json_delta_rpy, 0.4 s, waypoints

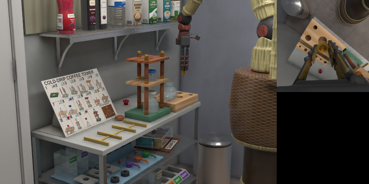R 559 -268 234, 0 -1 -100, -54 84 -1, 35. Base. Camera -282 1963 657, 44 -87 -24, -89 -45 0

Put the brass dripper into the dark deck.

{"arm": {"position": {"x": 43.0, "y": 102.5, "z": 104.0}, "rotation": {"roll": 0.8, "pitch": 0.0, "yaw": 0.0}, "grip": 0.22}, "base": {"forward": -0.2, "left": -0.1, "turn_left": 0.0}}
